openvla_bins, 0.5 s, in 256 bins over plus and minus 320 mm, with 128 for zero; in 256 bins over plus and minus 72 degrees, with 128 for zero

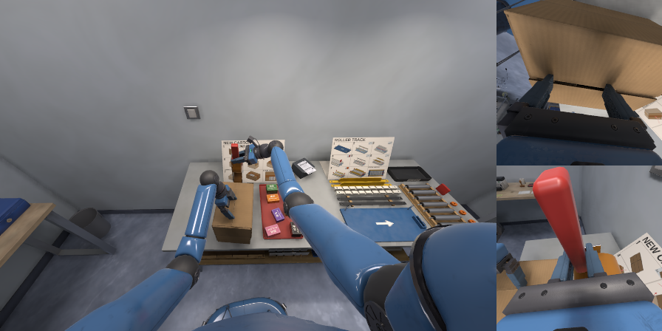R -72 -36 869, -90 20 39, 5 -83 56, 26. L -77 205 812, 35 67 65, 6 -71 70, 94. Base. Camera 932, 0 -70 -72

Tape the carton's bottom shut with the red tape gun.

130 134 124 119 128 128 0 128 128 128 128 128 128 254 128 128 128
